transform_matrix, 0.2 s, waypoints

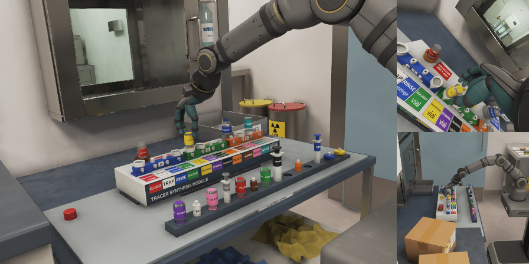R 654 49 921, 0 0 -100, 100 -1 0, 34, tips 12 16 105, 20 62 105, 5 62 105. Base. Camera -69 567 1145, 77 -59 -25, -62 -78 -7
matrix: 0.006 1.000 0.003 0.654 1.000 -0.006 0.000 0.049 0.000 0.003 -1.000 0.921; gripper: 0.034; thumb: 0.012 0.016 0.105; index: 0.020 0.062 0.105; middle: 0.005 0.062 0.105
base: 0.000 0.000 0.000

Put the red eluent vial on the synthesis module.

matrix: 0.069 0.998 0.003 0.632 0.998 -0.069 0.003 0.050 0.004 0.002 -1.000 0.939; index: 0.020 0.063 0.105; middle: 0.005 0.063 0.105
